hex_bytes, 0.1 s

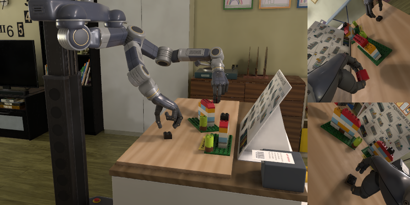R 52 387 1179, 0 100 0, 99 0 11, 43, tips 15 17 124, 23 75 125, 6 75 125, -10 40 66, -22 39 59. L 304 353 1475, 1 100 0, 4 0 100, 27, tips 15 -25 125, 24 -66 126, 7 -67 125, -11 -43 56, -22 -42 51. Base. Camera 456, 0 24 97, 100 1 0

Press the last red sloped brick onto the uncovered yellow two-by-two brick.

8008008008008008008D380080080080080080080080080080080080080080080082C7C87D080A80A8F2DFE800800800800800800800800800800800800800800800800800800
